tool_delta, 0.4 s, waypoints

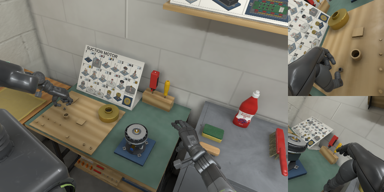R 194 715 579, -23 76 61, -16 -64 75, 96, tips 15 -12 123, 21 106 124, 4 106 125, -13 107 122, -28 104 102. L -415 834 865, 0 100 0, -97 0 -25, 12, tips 18 -28 106, 17 -66 108, 6 -43 74, -10 -40 66, -21 -39 60. Base. Camera 868, 4 64 77, 100 -7 0

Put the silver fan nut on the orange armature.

R500500500500500500500t500500500r500500500 L500499530500500498501t500501500i500500500m500500500r500500499l500500500 B500500500
